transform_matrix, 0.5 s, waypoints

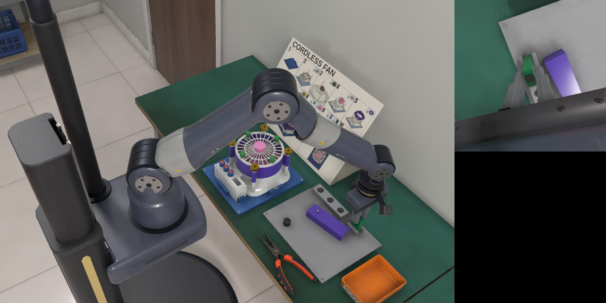R 526 -304 65, 0 1 -100, -100 1 0, 18. Base. Camera -215 -755 1128, 38 58 -72, 84 -55 1
matrix: -0.011 -1.000 0.002 0.526 -1.000 0.011 0.006 -0.304 -0.006 -0.002 -1.000 0.065; gripper: 0.018
base: 0.000 0.000 0.000

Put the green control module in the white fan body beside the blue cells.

matrix: -0.010 -1.000 0.004 0.526 -1.000 0.010 0.005 -0.303 -0.005 -0.004 -1.000 0.082; gripper: 0.000
